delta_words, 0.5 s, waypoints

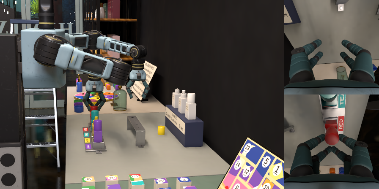R -221 409 1789, -3 100 8, -99 -2 -12, 27, tips 19 -21 130, 19 22 131, -19 5 130, -19 -5 130. L -17 375 1919, -1 100 2, -100 0 -7, 48, tips 19 32 130, 19 -32 131, -19 -32 131, -19 32 131. Base. Camera 523, 0 19 98, 100 -2 0

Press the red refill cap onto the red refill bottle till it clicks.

R down 6 away 1 tipaway 0 close 16t500534480i500450462m500458457r500543457 L right 0 tipaway 0 close 1t500500500i500500500m500500500r500500500 B500500500
